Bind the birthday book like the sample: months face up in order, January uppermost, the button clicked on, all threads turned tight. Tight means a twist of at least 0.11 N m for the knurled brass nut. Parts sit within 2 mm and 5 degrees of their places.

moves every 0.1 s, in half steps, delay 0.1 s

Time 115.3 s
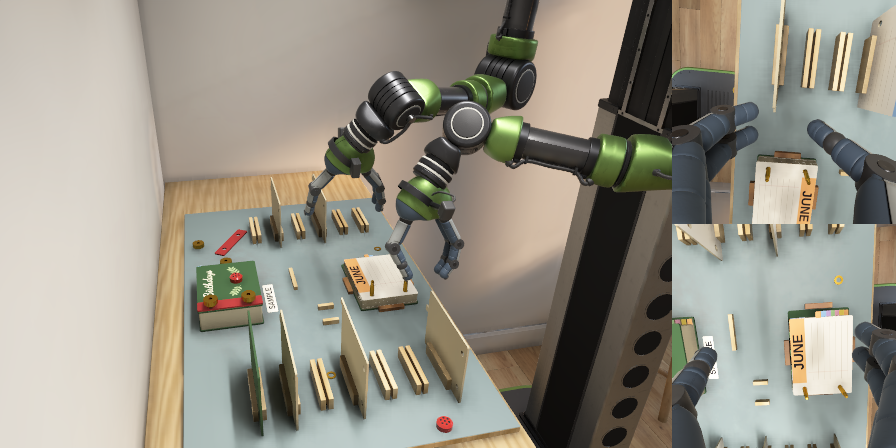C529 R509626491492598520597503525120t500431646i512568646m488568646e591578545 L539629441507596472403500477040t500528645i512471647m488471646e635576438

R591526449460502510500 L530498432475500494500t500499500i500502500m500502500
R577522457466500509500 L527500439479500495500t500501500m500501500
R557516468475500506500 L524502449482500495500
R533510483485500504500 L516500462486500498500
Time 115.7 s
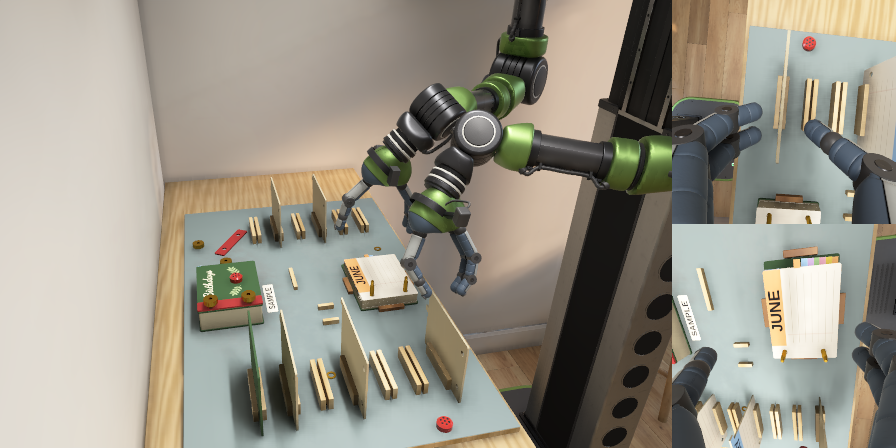C529 R522630482486599500596514523120t500431646i512568646m488568646e599578555 L543629429510591459403500477037t500527645i512473646m488473646e639576438

R515504492492500501500 L512500473490502499500
L508500485
L505500495496500499500
hold
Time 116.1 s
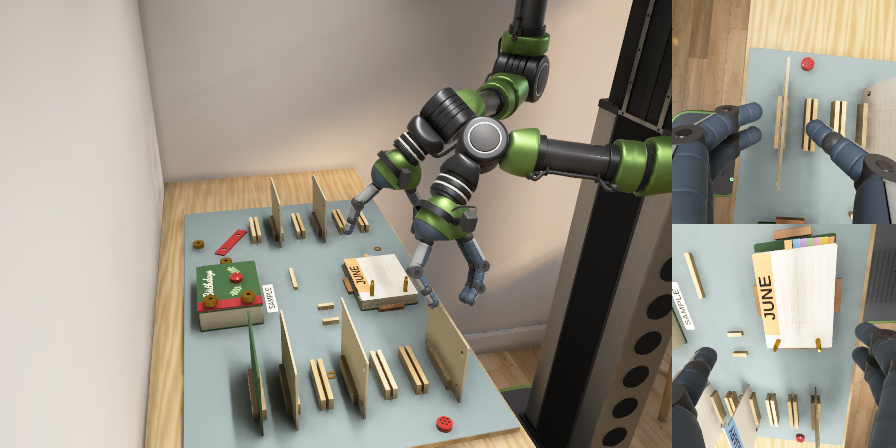C529 R524631481485599496596515522120t500431646i512568646m488568646e600577556 L545629426510589455403500478038t500528645i512473647m488473646e641575438

hold
L502498502500500500500
L502502500t500497500i500504500m500503500
L500514500t500496500i500505500m500504500
L500528502t500496500i500505500m500504500
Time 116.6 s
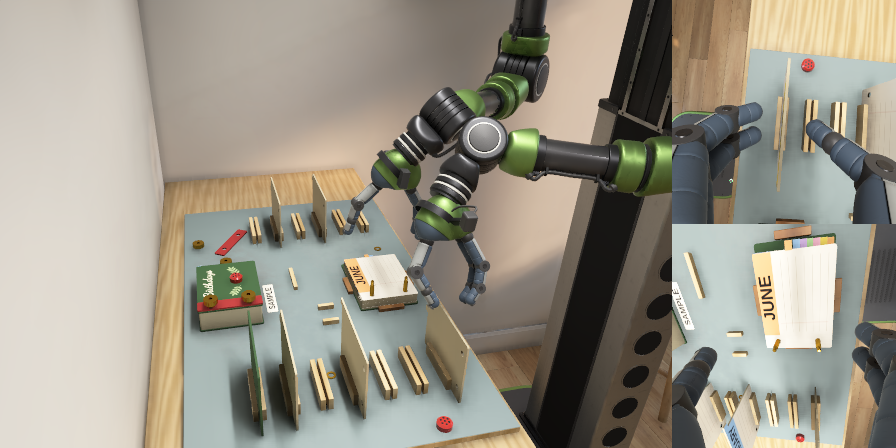C529 R524631481486599496596515522120t500431646i512568646m488568646e600577556 L544630426510589455403500477035t500527645i512475647m488474646e641575438

L500544502t500496500i500505500m500504500
L500550502t500496500i500505500m500504500
L500546500t500496500i500505500m500504500
L502534500t500496500i500505500m500504500
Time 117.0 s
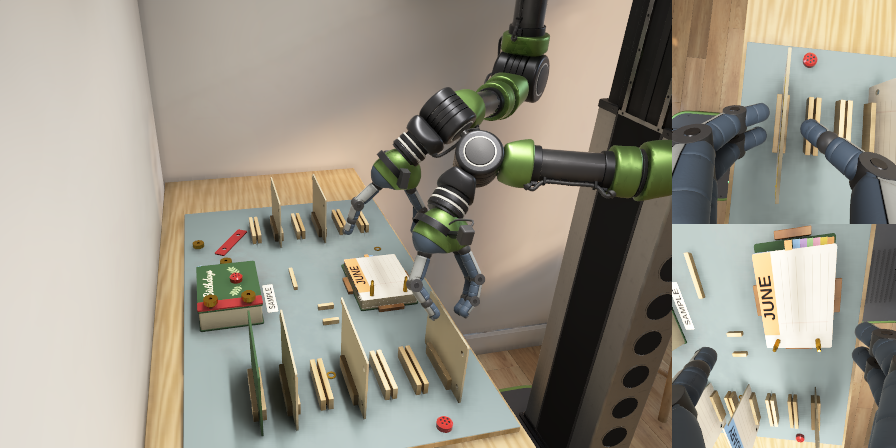C529 R524631481486599496596515522120t500431646i512568646m488568646e600577556 L544637426511589455403500477025t500522645i512481647m488479646e639576438

L502520500t500496500i500505500m500504500
Lt500496500i500505500m500504500
Lt500496500i500505500m500504500
Lt500496500i500505500m500504500
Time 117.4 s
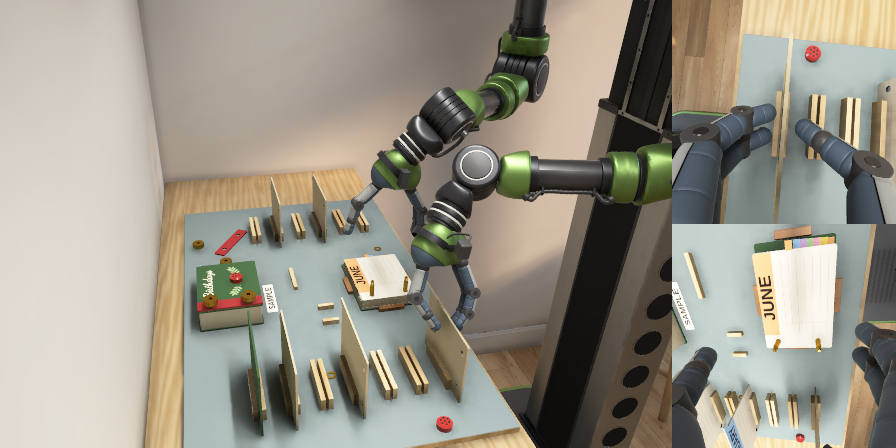C529 R524631481486599496596515522120t500431646i512568646m488568646e600577556 L544641426510589455403500477015t500517645i512486647m488483646e639576438

Lt500496500i500505500m500504500
Lt500496500i500505500m500504500
Lt500496500i500505500m500504500
Lt500496500i500505500m500504500
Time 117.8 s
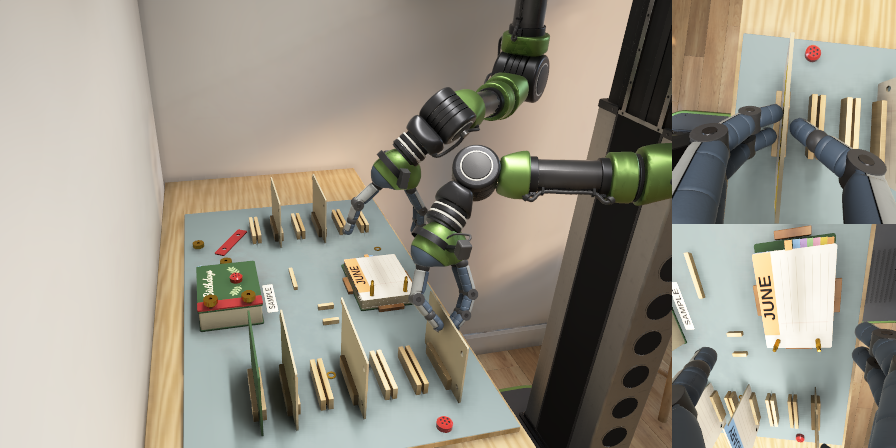C529 R524631481486599496596515522120t500431646i512568646m488568646e600577556 L544641426510589455403500477006t500513645i512492647m488488646e639576438

Lt500496501m500504501
Lt500501500i500501499m500504500
Li500500499m500505500
L502498500t500495498i500505498m500503499
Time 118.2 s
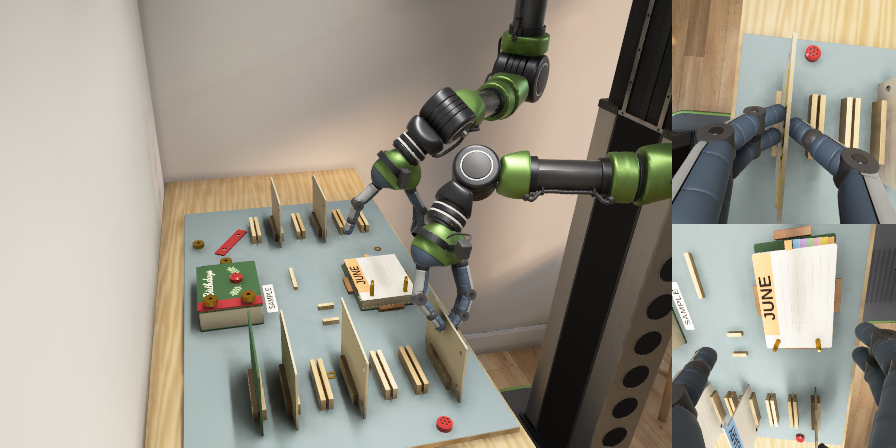C529 R524631481486599496596515522120t500431646i512568646m488568646e600577556 L544641426510589455403500477001t500511646i512493647m488492647e639576438

L502492500t500487495i500510497m500507497
L502482500t500481491i500515493m500511494
L502468502t500481490i500516492m500513493
L502452502i500517492
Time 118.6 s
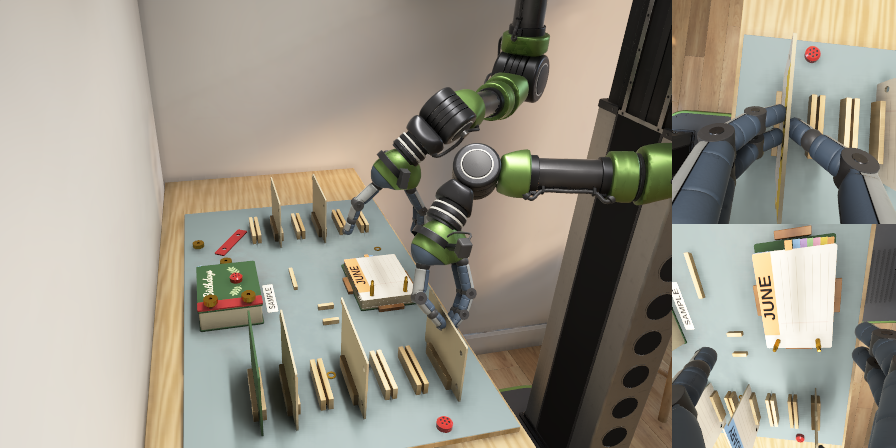C529 R524631481486599496596515522120t500431646i512568646m488568646e600577556 L544639426510589455403500477000t500509645i512494647m488494646e639576438

L501430506t500482491
L501410510
R502496498500500502500 L497392520
R501494494497500506500 L492382529
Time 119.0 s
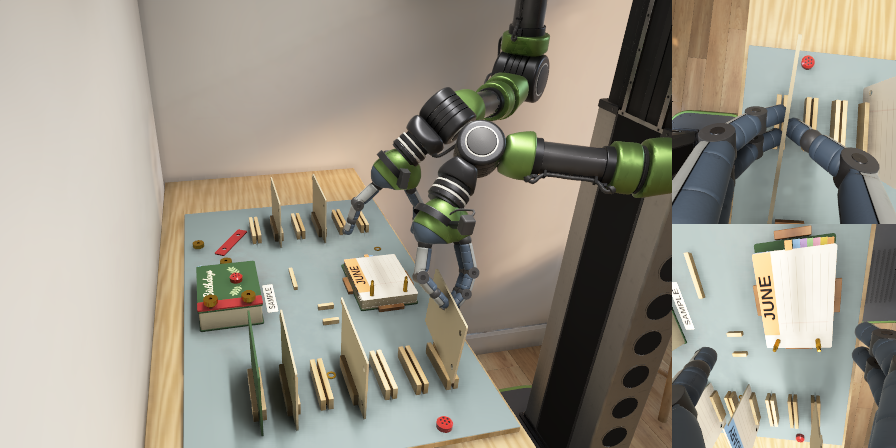C529 R524631481486599496596515522120t500431646i512568646m488568646e600577556 L544626427510589455403500478000t500508645i512495647m488494646e640576438

R499490492497500510500 L482384538501500494500
R499488490494500511500 L470396538502498488500
R498484486494500515500 L447432532504496474500
R496480483491500517500 L426470523503494464500
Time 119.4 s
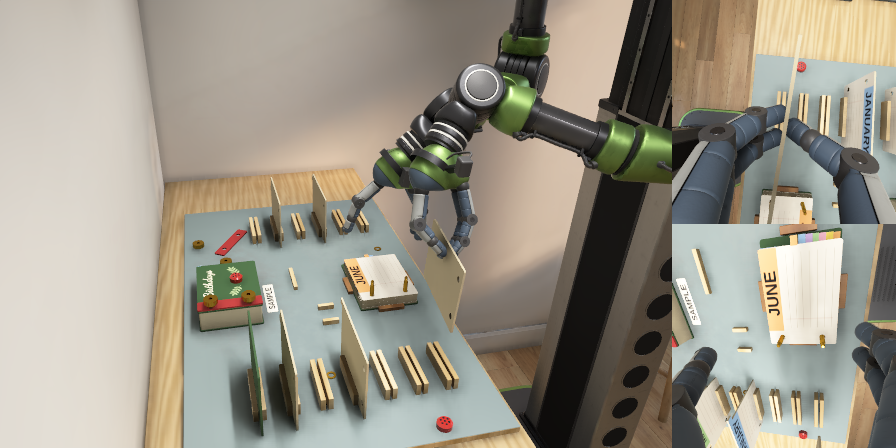C529 R523629479480598494595521522120t500431646i512568646m488568646e601577557 L540607433514589456403504477000t500508645i512495647m488494646e628577440

R495476479491500521500 L412498519505494456500
R496474475489500523500 L409506515505494456500
R496472471488500527500 L411508515505494456500
R497468467485500530500 L413508515505492456500
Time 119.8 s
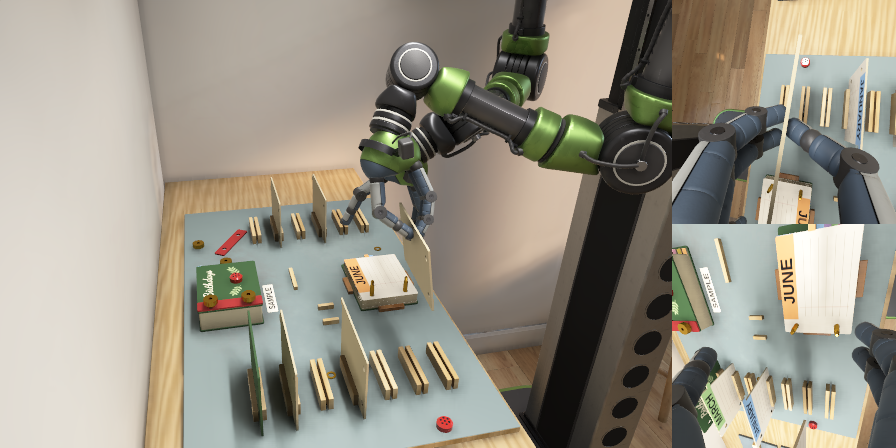C529 R522625475468594489592534520120t500431646i512568646m488568646e601577559 L525606436538583458408529474000t500508645i512495647m488494646e599575447

R497464463485502532500 L413508513505492456500t500483492i500517491
R499462455485500534500 L413508513504494458500
R505464438485500534500 L417510512504494460500
R514468419485500532500 L421510513504494462500
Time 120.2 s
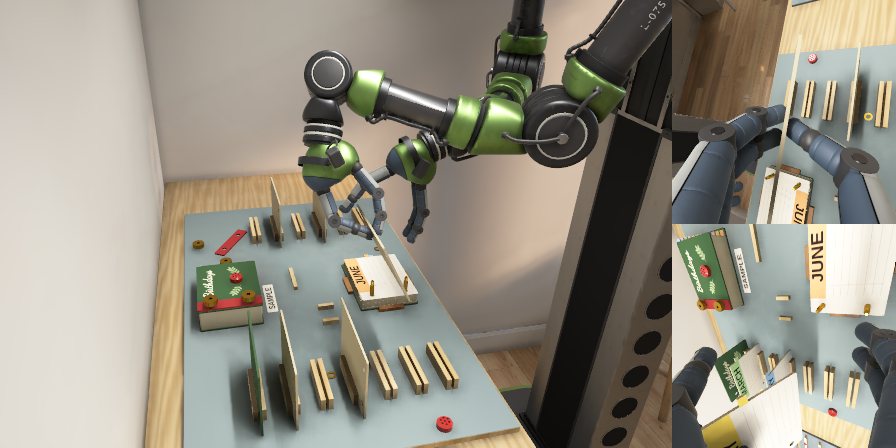C529 R520619468450584482583553516120t500431646i512568646m488568646e599577559 L510607439561570462421553471000t500509645i512495647m488494646e572564451

R521472400486500528500 L436508511503496468500
R525476388488500527500 L450506509504498474500
R512476380489500523500 L471504504502498484500
R489474381491500519500 L488500502503498492500
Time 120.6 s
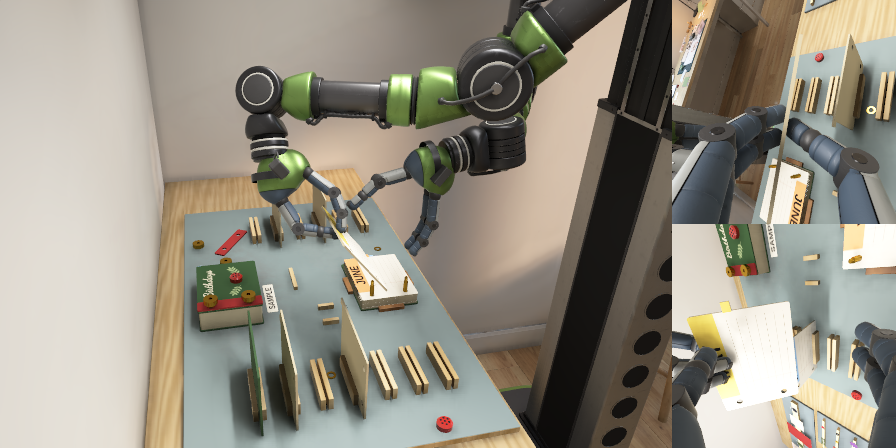C529 R522614450436572476572568511120t500431646i512568646m488568647e595578546 L499609441574556464434568470000t500509645i512495647m488494646e552547453

R468476400492500515500
R462480430
R469488461
R482492483
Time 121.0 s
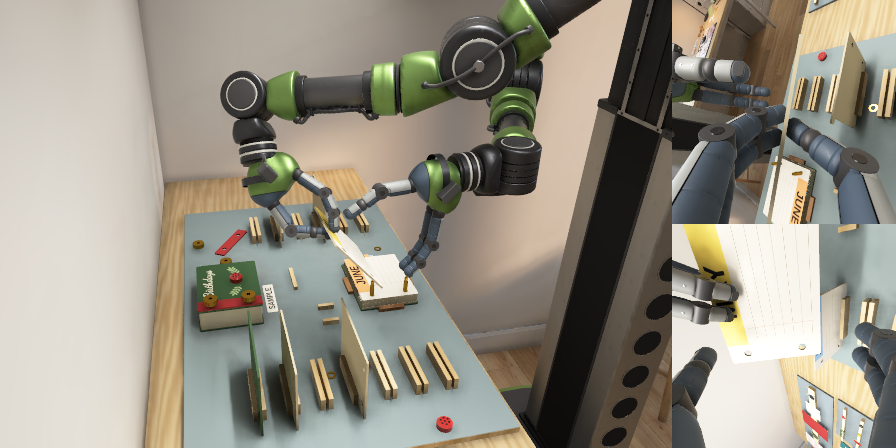C529 R517610434430566473566574508120t500431646i512568646m488568647e591576532 L498609441576555465435570470000t500509645i512495647m488494646e550546453

hold
R500498502500500502500 Lt500484492i500518490
hold
hold
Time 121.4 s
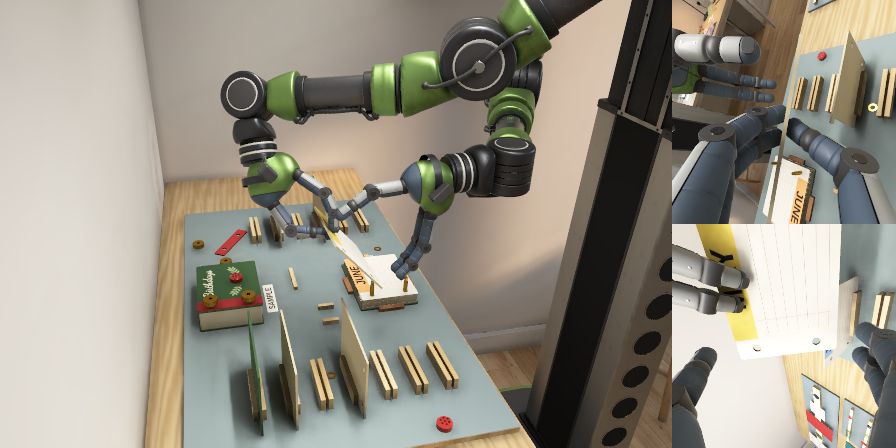C529 R515609433429565473566575508120t500431646i512568646m488568647e590576531 L498609442576555465435570470000t500509645i512495647m488494646e551546453

R500502500
R490512497506502501500
R477522493512502502500
R471526490512502502500
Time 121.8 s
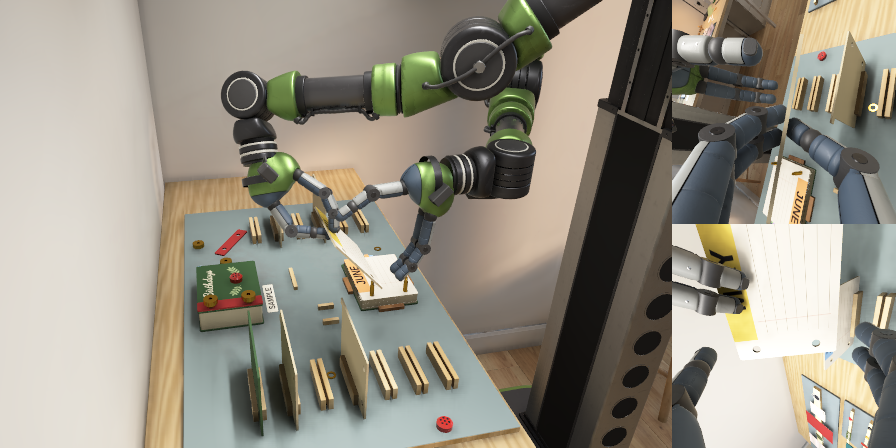C529 R514610432429566474566575509120t500431646i512568646m488568646e589575529 L498609442576555465435570470000t500509645i512495647m488494646e550546453

R473526490
R481518493
R490510499t500504500i500495500m500496500
R496504499t500511500i500494500m500489500
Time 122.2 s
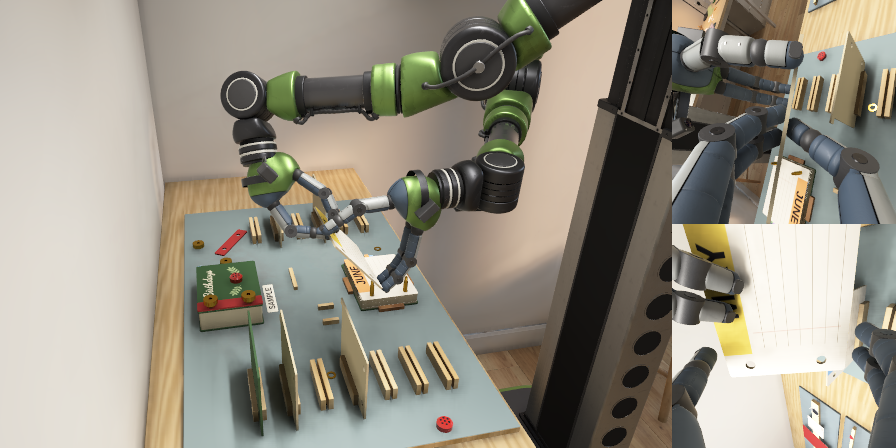C529 R509615431428566478566575512119t500431646i512568646m488568647e588574526 L498609441576555465435570470000t500509645i512495647m488494646e551546453

Ri500494500m500494500
R500500500t500504500i500494500m500495500
Ri500498500m500498500
Rt500507501i500494501m500493501
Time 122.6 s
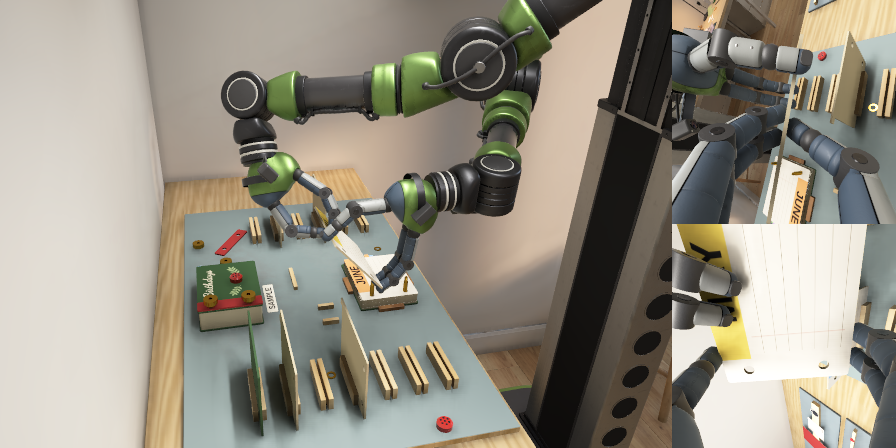C529 R509615430428566478565575512107t500438645i512562646m488562646e587574525 L498609442576555465435570470000t500509645i512495647m488494646e551546453

Rt500515502i500490502m500489502
Rt500519502i500487502m500486502
Rm500486502
Rt500518502i500486502m500484502
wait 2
L502498500t500492497i500510495m500507497
Lt500500499i500501500m500501500
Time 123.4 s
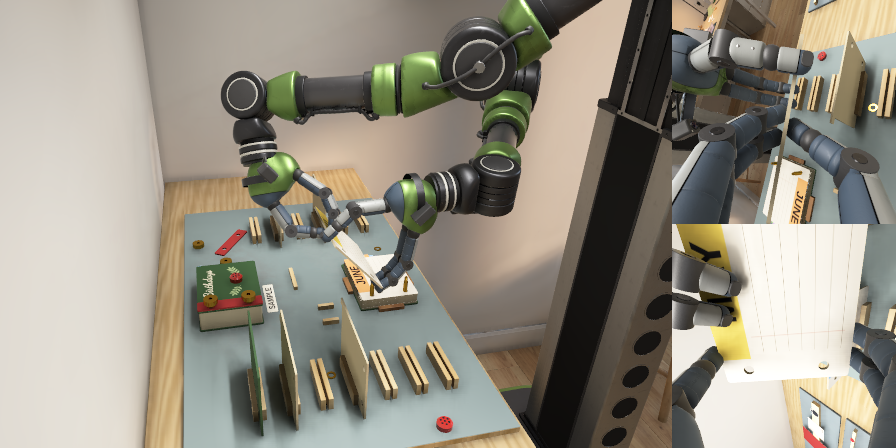C529 R509615430428566478565575512104t500439646i512561646m488560647e587574525 L498609442576555465435570470000t500509645i512495647m488494646e550546453

Lt500501500i500499500m500498500
R504500503 L502496500t500502500i500497500m500497500
R510506503 L498492500t500503500i500496500m500496500
R517516507500500498500 L492486499t500506500i500491499m500494500
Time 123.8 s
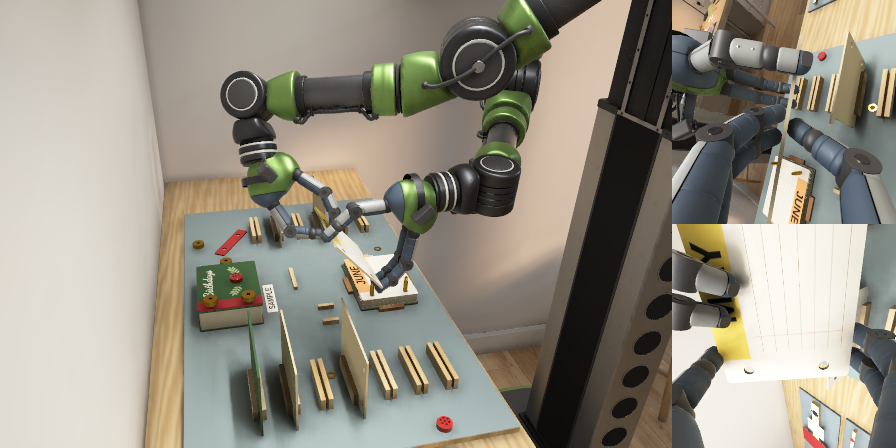C529 R509616431429566478566575512104t500439646i512561646m488560647e588574525 L497608441576555465435570470003t500512645i512492647m488491646e550546453

R522522513503500494500 L488482498t500506500m500494500
R525526524503500490500 L488482496t500503500i500494500
R522524542507500481500 L491482495500500502500
R519524560510500471500 L493486493499502506500t500504500i500495500m500494500
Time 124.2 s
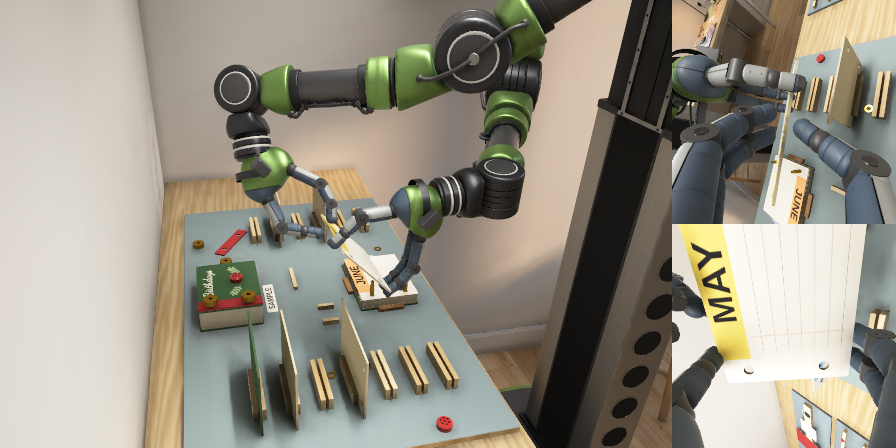C529 R513620434433571479570570513104t500439646i512561646m488560646e589575529 L495606441576555465435570470014t500517645i512485646m488485646e548543453

R518520569512500463500 L500494488498502512500t500512500i500487500m500487500
R517520573512500461500 L507506483499504518500
R518520571514498462500 L514514474500504526500
R520524572514498462500 L521520469500506530500
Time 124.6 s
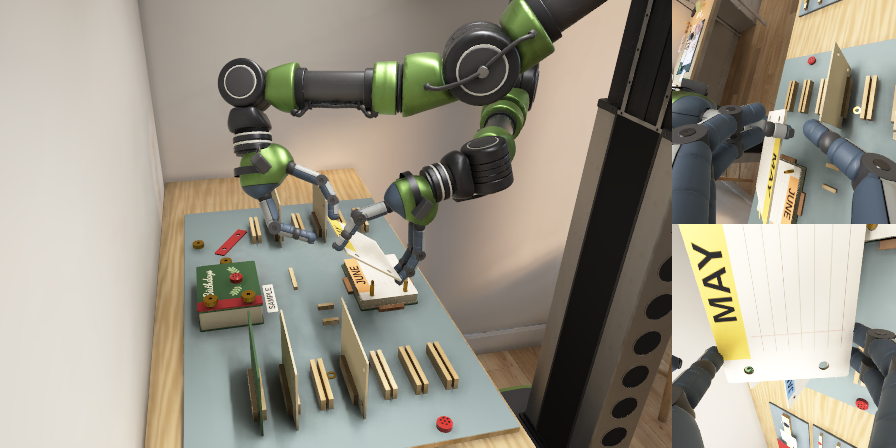C529 R516625447451586484584552517104t500439646i512561646m488560647e591577538 L495606438569563464428563471037t500528645i512473647m488474646e554550451

R520530570514498462500 L524524463499506534500
R520538570514500464500 L524526461499506536500
R520546568514500464500 L524526461498506538500
R520554568514500462500 L524526461498506538500
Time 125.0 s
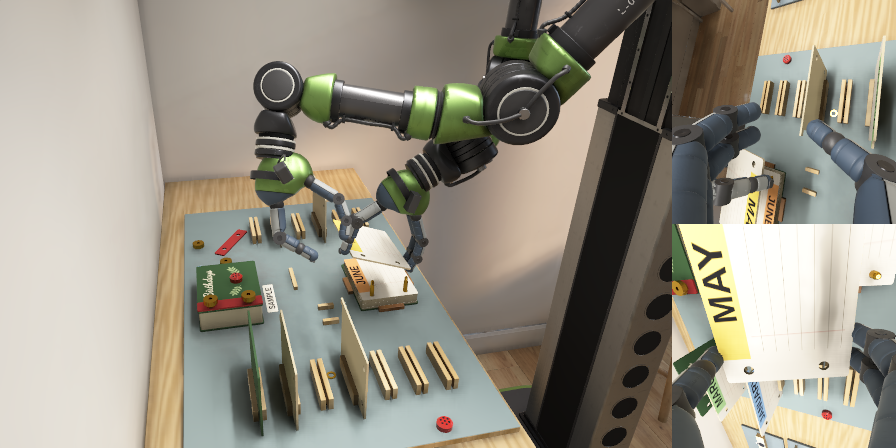C529 R520632459472596491593529521104t500439646i512561646m488560647e593578544 L498611431552576462415545474039t500529645i512472647m488472646e570563448

R522558568514500462500 L524526461498508538500
R523558564512500463500 L522526463499506536500
R520548554511500469500 L519522468498506530500
R514536539507500477500 L513514478499504522500
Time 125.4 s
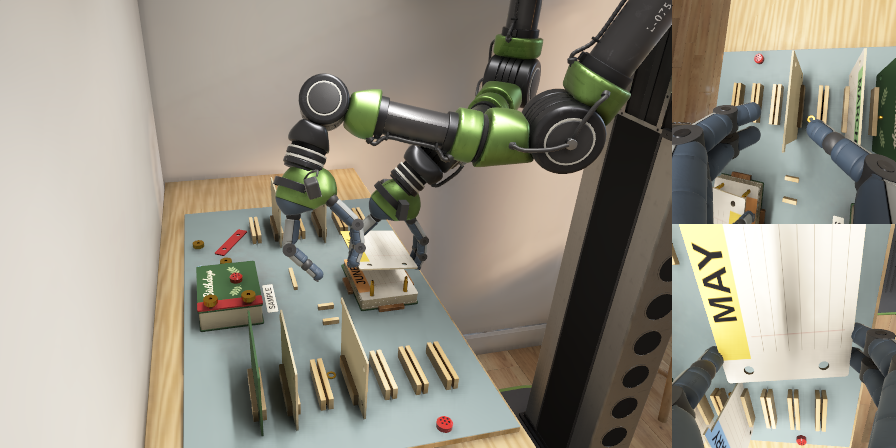C529 R525642470494600498597506523104t500439646i512561646m488560647e593578547 L501616424533586460406525477039t500529645i512472647m488472646e585571445

R509520524 L508508487498502514500
R504510511503500494500
hold
hold
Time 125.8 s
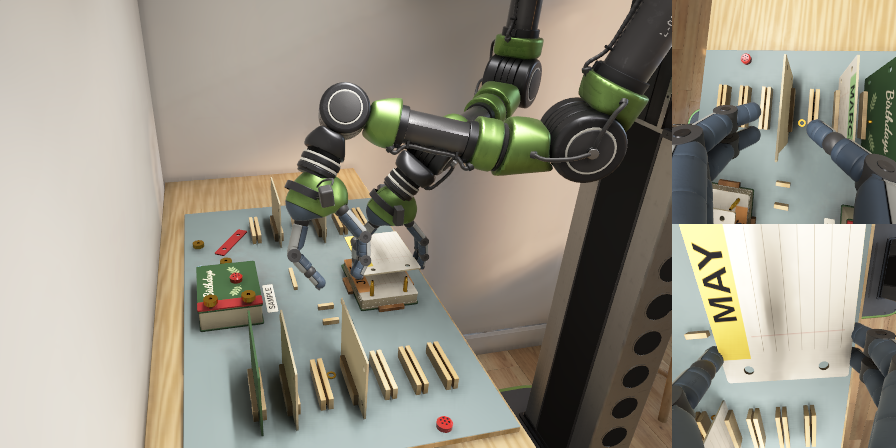C529 R526645473500600500597500523104t500439646i512561646m488560647e593578547 L501617422527587459404519478039t500529645i512472647m488472646e589572444

hold
R502502500502500502500 Lt500505500i500495500m500495500
R502508500503500505500 Lt500513500i500487500m500487500
R502518500 Lt500521500i500479500m500479500
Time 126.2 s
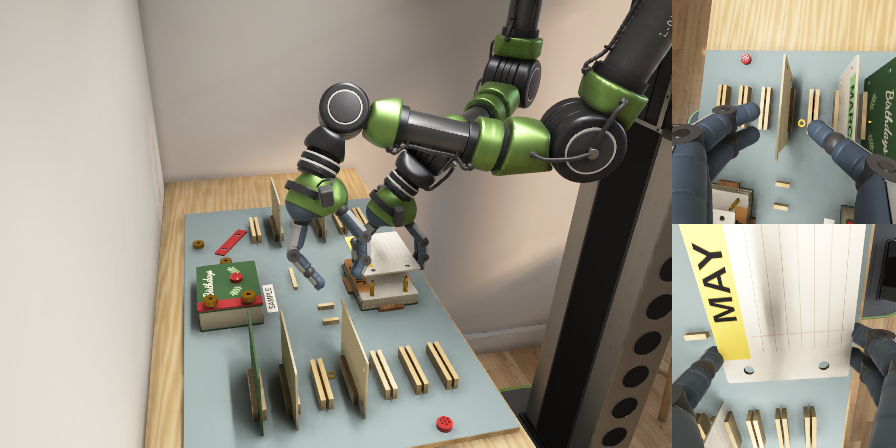C529 R526645473499600501597501523104t500439646i512561646m488560647e593578547 L501617422527587459404519478048t500533645i512468647m488468646e589572444

R502522500 Lt500526500i500474500m500474500
R502526500 Lt500527500i500472500m500472500
R502526500 Lm500481500
R502530500 Lt500513500i500487499m500487499
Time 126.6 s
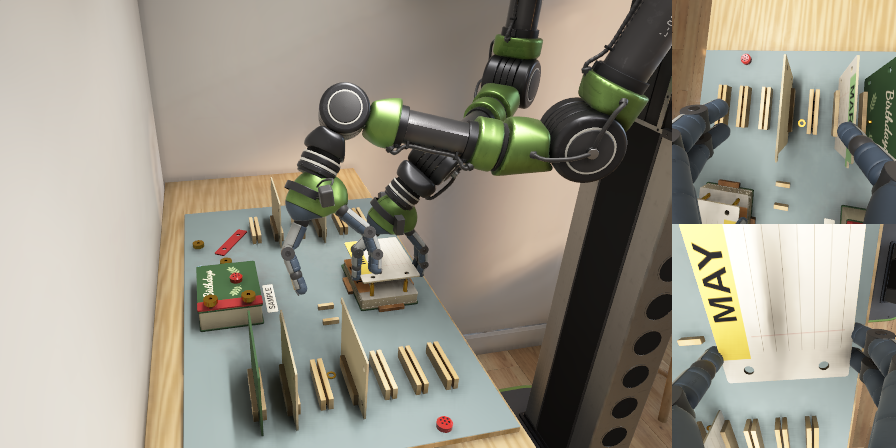C529 R526650473498600502597501523104t500439646i512561646m488560647e593578546 L501617422527587459404520478109t500563646i512437647m488438647e589572444

R500534500
R502530500
R502524500t500514501i500490501m500489501 Li500499500m500499500
R502514502t500505501i500497501m500496501
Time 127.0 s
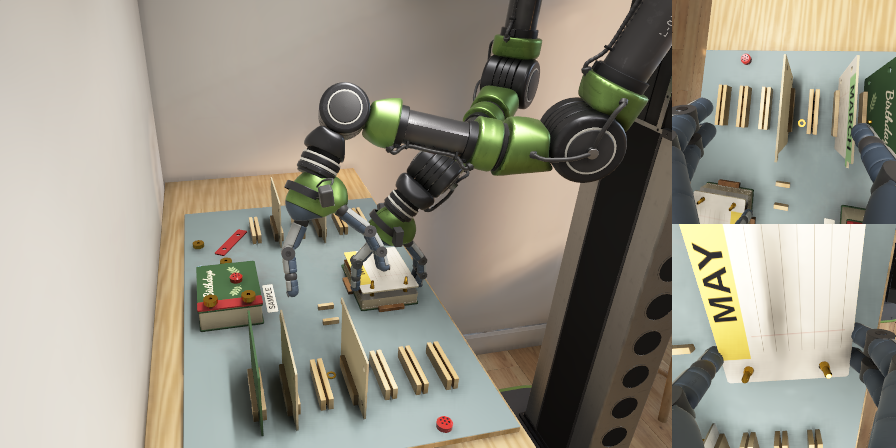C529 R526655473498600502597501523104t500439646i512561646m488560646e592578545 L501617422527587459404520478120t500569646i512432647m488432646e589572444

R502508502t500499500i500501500m500501500
Rt500498500i500502500m500502500
Rt500497500i500503500m500503500
Rt500496500i500504500m500504500
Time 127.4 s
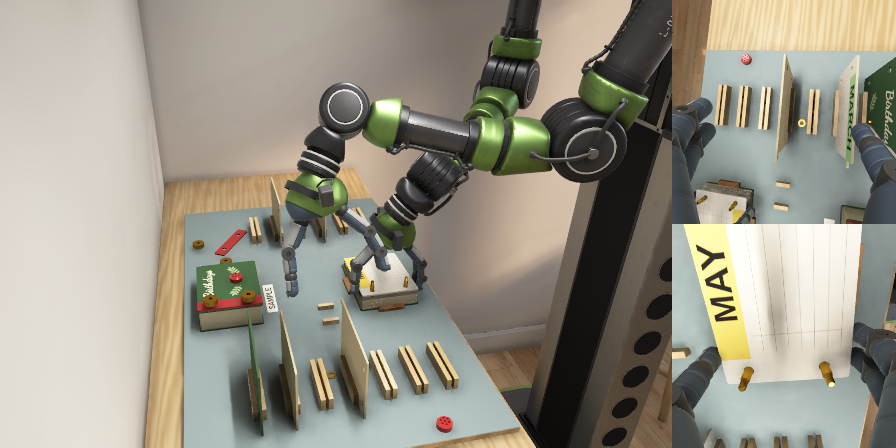C529 R526656473498600502597501523109t500437645i512563646m488563646e592578545 L501617422527587459404520478120t500569646i512432647m488432647e589572444

R502494500t500494500i500505500m500505500
R502472500
R500444502t500505500i500494500m500494500 L504498503
R490416513502500502500t500513500i500487500m500487500 L507500507502500502500
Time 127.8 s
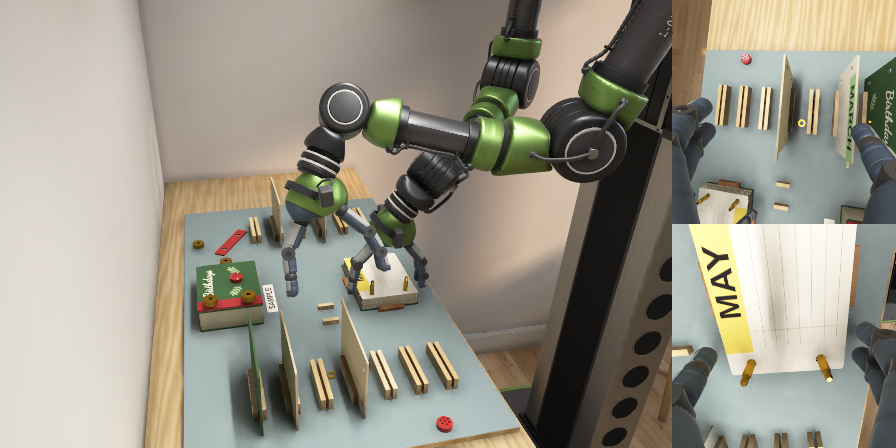C529 R526652473498600502597501523117t500432645i512567646m488567646e592578545 L501617422527587459404520478120t500569646i512432647m488432647e589572444

R478404527506500503500m500487500 L510502516504500503500
R456416552512500504500t500512500i500488500m500487500 L513504524505500505500
R436438573516500502500t500512500i500487500m500487500 L516506531507500507500
R424458588520500503500t500512500i500487500m500487500 L521508537509500509500
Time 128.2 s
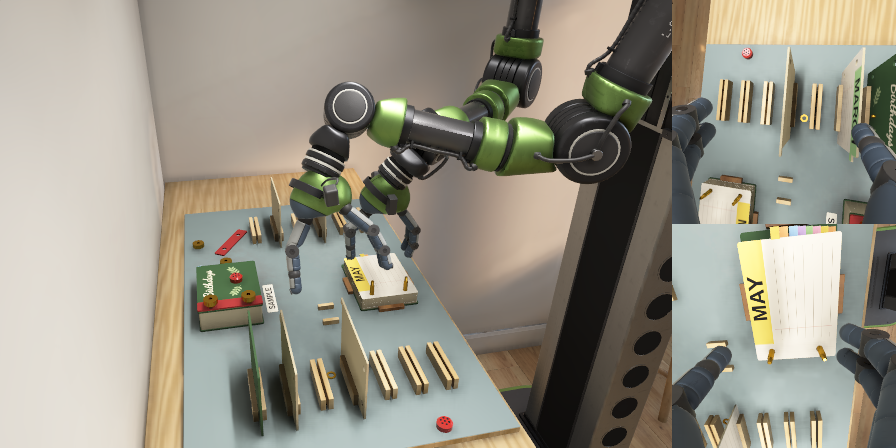C529 R519638481497600507597502523085t500448646i512551646m488550646e594578548 L503618426525589462404518478120t500569646i512432647m488432647e592573444

R418464591521500505500t500512500i500487500m500487500 L522510542508500511500
R417466593521500505500t500512500i500488500m500488500 L527512549510500514500
R417468593521500507500t500512500i500488500m500488500 L528512555512500516500
R417472593521500507500t500512500i500488500m500488500 L533514562514500516500
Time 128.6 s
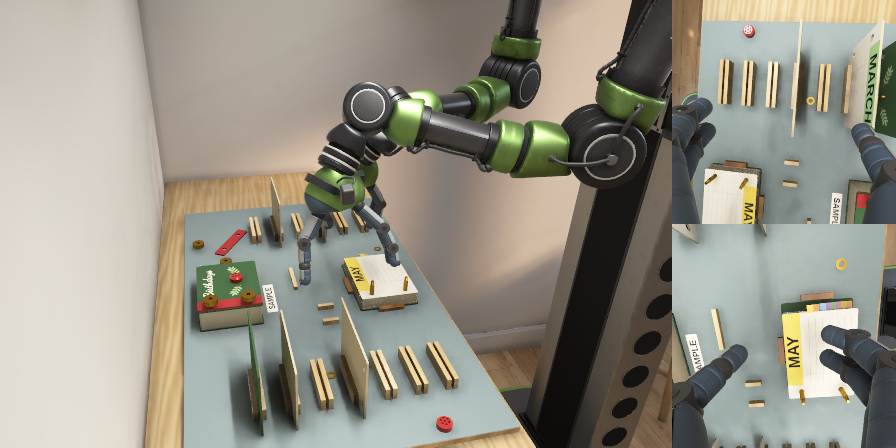C529 R504632498495598519597501523056t500463646i512536646m488535646e591578546 L507620434518593467403511479120t500569646i512432647m488432647e600575445

R417476595523500507500t500502500i500498500m500498500 L537516566516500516500
R417484595525502506500t500507498i500494499m500494499 L537520574517500519500
R417490597525502506500t500501500i500499500m500499500 L541520579517500521500
R417494595525500506500t500507499i500495500m500495500 L544522585519500523500
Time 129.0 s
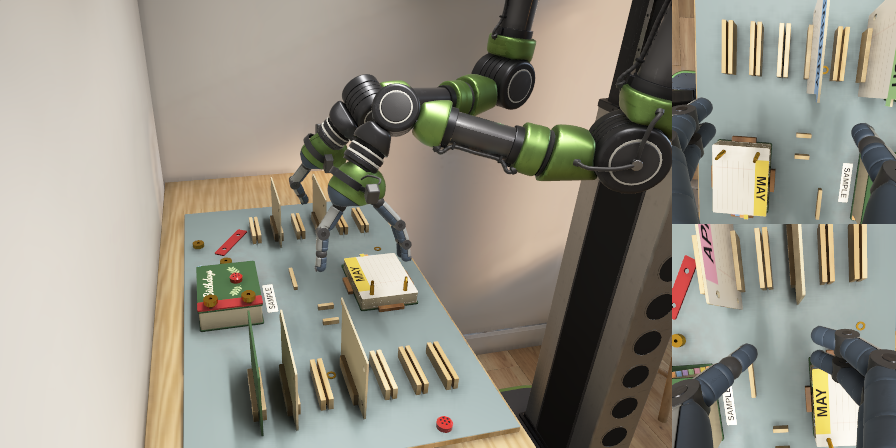C529 R489629516492594533597500522042t500470645i512530646m488529646e586577544 L513624447507597477402503480120t500569646i512432647m488432647e611577444

R419498597525500508500t500502501i500498501m500498501 L547524592521500523500
R421500595525500508500t500504500i500497500m500497500 L550526598522498526500
R424500592523500507500t500509498i500492499m500493499 L552526601524498526500
R434500579521500505500t500499500i500499500m500501500 L546522586521500523500
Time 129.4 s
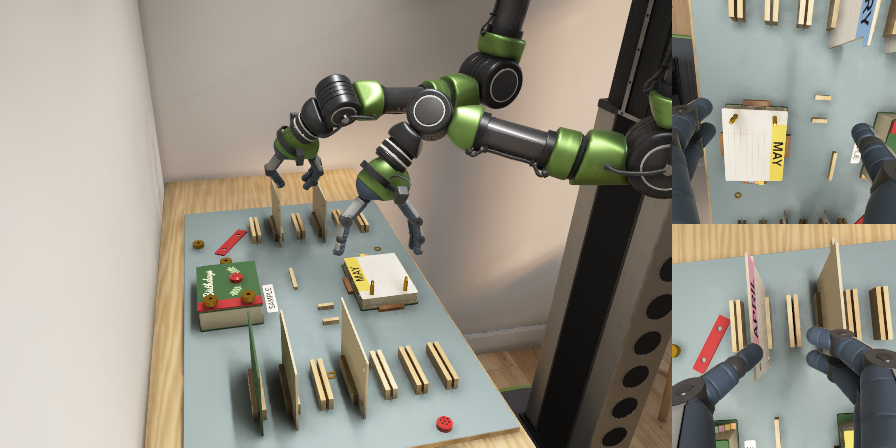C529 R475629533489588546597500522034t500475645i512526646m488525646e579576543 L521628464493599490403490479120t500569646i512432647m488432647e623578441

R444500566518500505500i500501500m500502500 L535518564516500516500
R458500548514500504500 L521510537
R471500534510500503500
R483498518 L503500505502500500500
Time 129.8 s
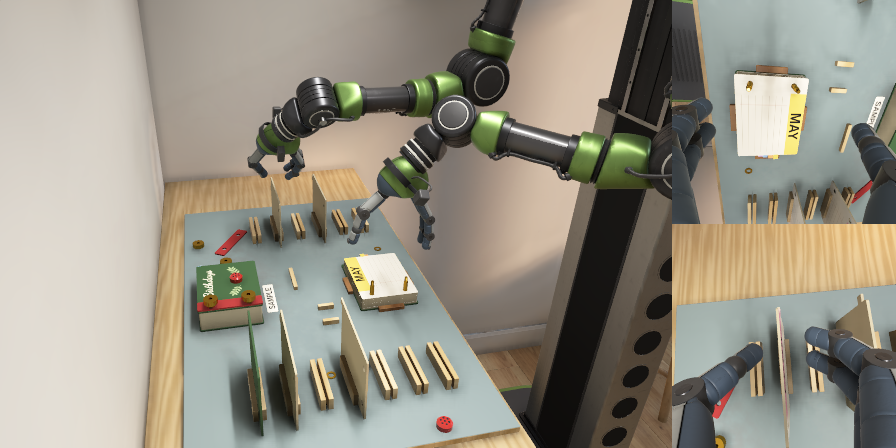C529 R467629543488583554597500522037t500472645i512527646m488527646e573575543 L526631473485599496404485478120t500569646i512432647m488432647e627577438

R495498509
hold
hold
hold
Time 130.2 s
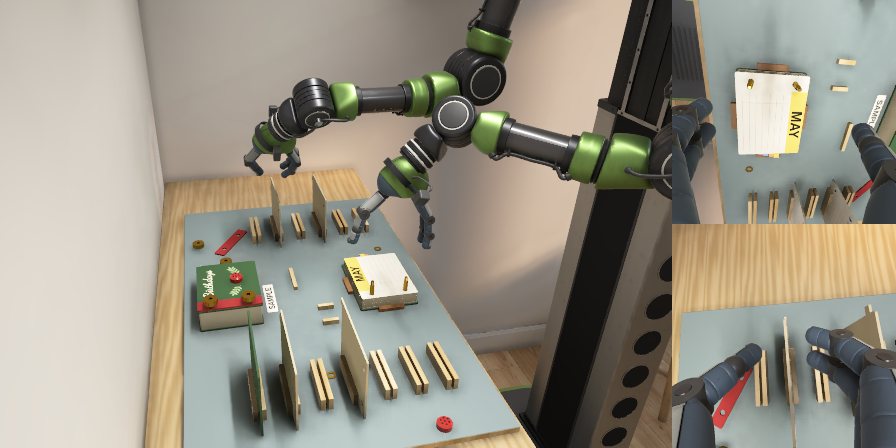C529 R466629545487583555597500522038t500472645i512527646m488527646e573575543 L526631473486599497404485478120t500569646i512432647m488432647e628577438

hold
hold
R502500498
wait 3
R502514500t500503500i500496500m500496500
R502530500t500504500
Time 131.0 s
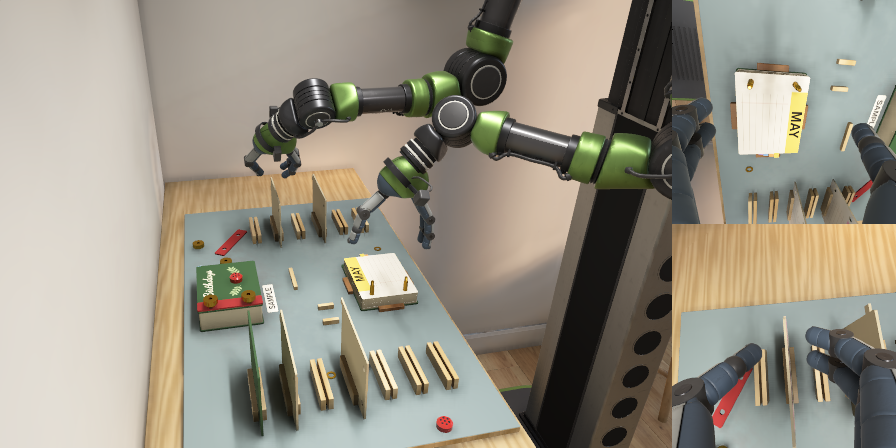C529 R466629544487583555597500522038t500472645i512527646m488527646e573575543 L526631473486599497404485478120t500569646i512432647m488432647e628577438

R502546502t500504500i500496500m500496500
R502552502t500504500i500496500m500496500
R502546502t500504500i500496500m500496500
R502534502t500504500i500496500m500496500
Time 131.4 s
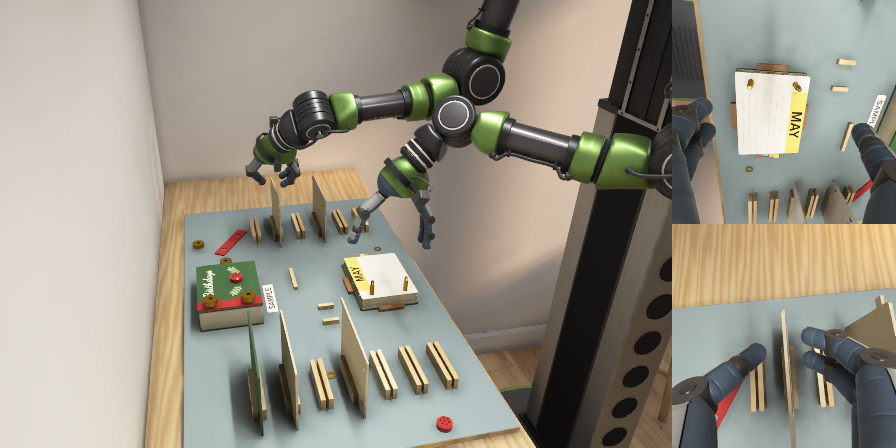C529 R466637545487582555597500522028t500477645i512522646m488522646e571574542 L526631473486599497404485478120t500569646i512432647m488432647e628577438

R502518500t500504500i500496500m500496500
Rt500504500i500496500m500496500
Rt500504500i500496500m500496500
Rt500504500i500496500m500496500
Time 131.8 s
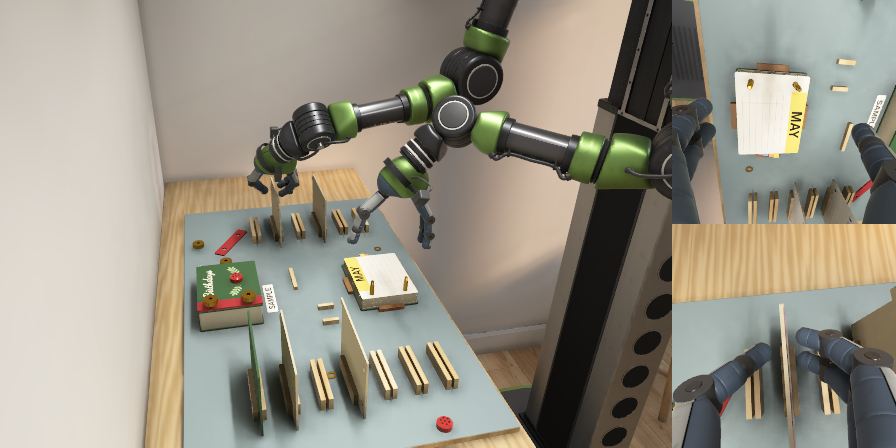C529 R466641545487582555597500522019t500482645i512517646m488518646e571574542 L526631473486599497404485478120t500569646i512432647m488432647e628577438

Rt500504500i500496500m500496500
Rt500504500i500496500m500496500
Rt500504500i500496500m500496500
Rt500504500i500496500m500496500
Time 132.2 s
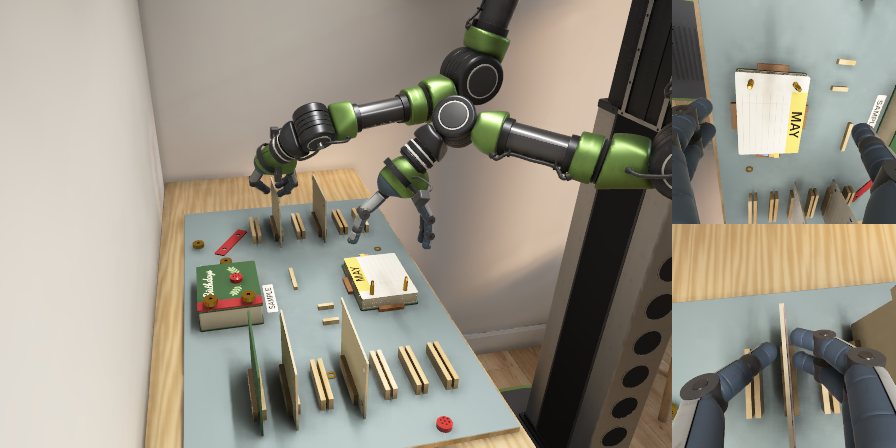C529 R466641545487583555597500522010t500486645i512513646m488513646e571574542 L526631473486599497404485478120t500569646i512432647m488432647e628577438

Rt500504500i500496500m500496500
Rt500504500i500495500m500496500
Rt500504500i500495500m500496500
Rt500502500i500495500m500495500
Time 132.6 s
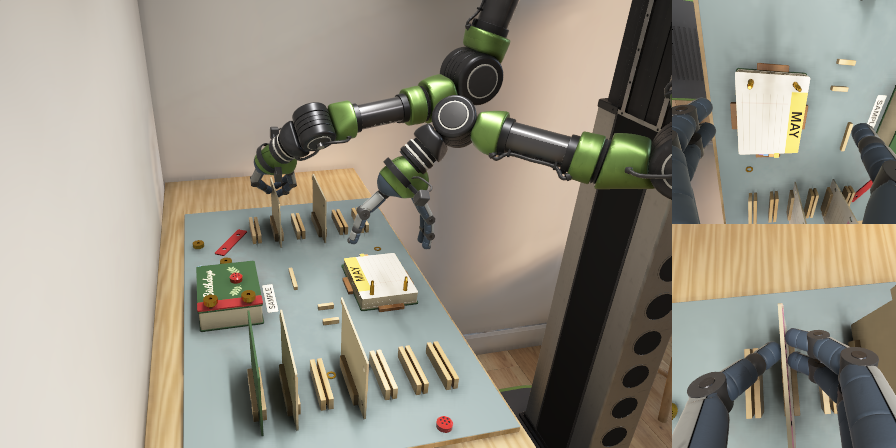C529 R466641545487583555597500522001t500490645i512509647m488509647e571574542 L526631473486599497404485478120t500569646i512432647m488432647e628577438

R502492500t500503499i500498499m500498499
R502482500t500510495i500493496m500493496
R502466500t500517491i500488494m500489494
R502452500t500518490i500486493m500487493
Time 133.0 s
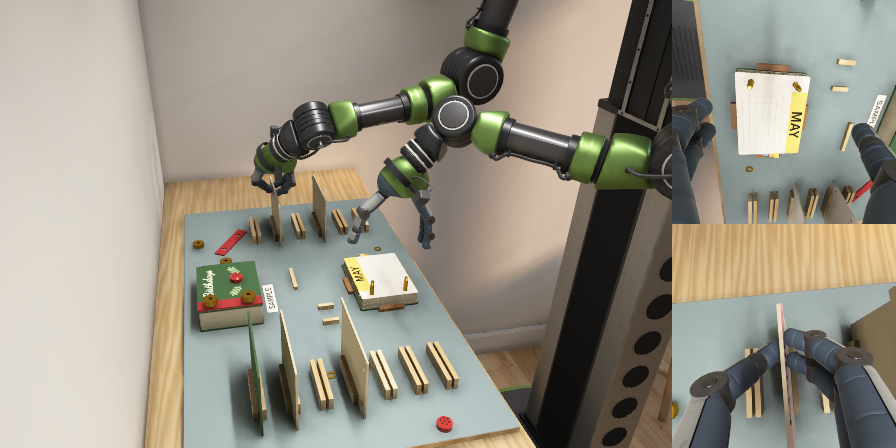C529 R466639545487583555597500522000t500492645i512507646m488508646e571574542 L526631473486599497404485478120t500569646i512432647m488432647e628577438

R505432495m500487494
R506416487
R510404473t500516492
R512396459
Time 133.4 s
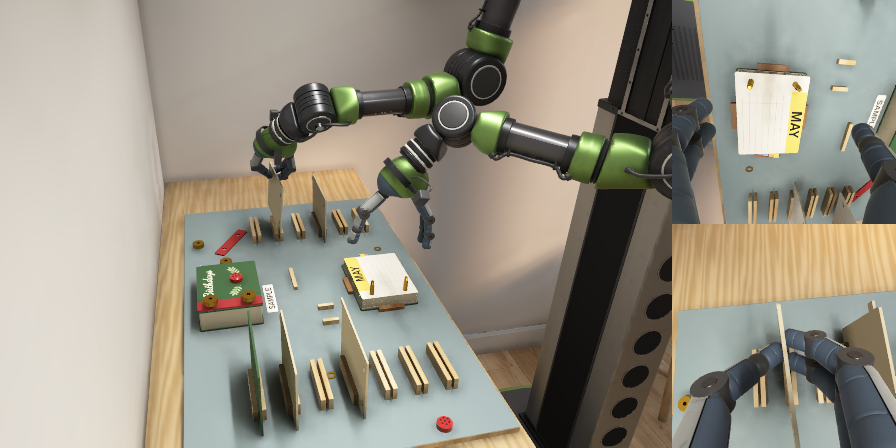C529 R466627543487583555597501523000t500493644i512507646m488507646e573575543 L526631473486599497404485478120t500569646i512432647m488432647e628577438

R516394450
R518398446501500496500 L502500500500500502500
R524424447504502484500 L500496502499500504500
R530454448510506473500 L497494506501502506500
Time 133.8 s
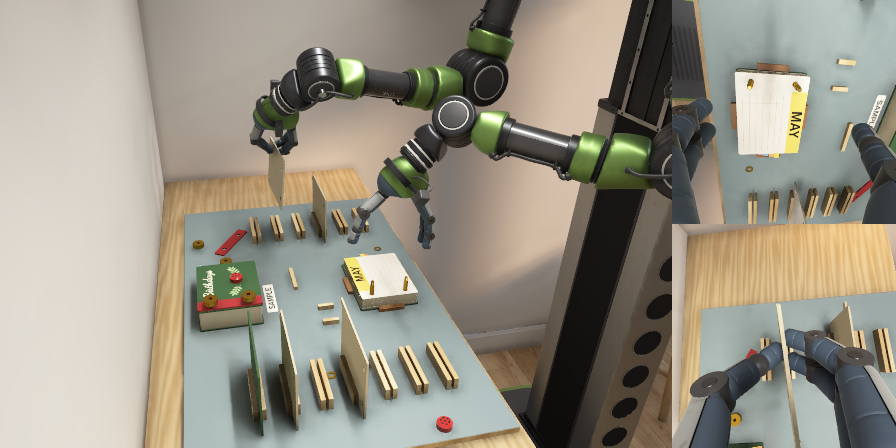C529 R468609535488583555597499523000t500493644i512507646m488507646e571574540 L526631473485599497404485478120t500569646i512432647m488432647e628577438

R533484452513506466500 L492488511501502510500
R537502457514508462500 L487486516500502514500
R536512461512508461500 L485482520499502518500
R536514461512508459500 L482478524499502522500
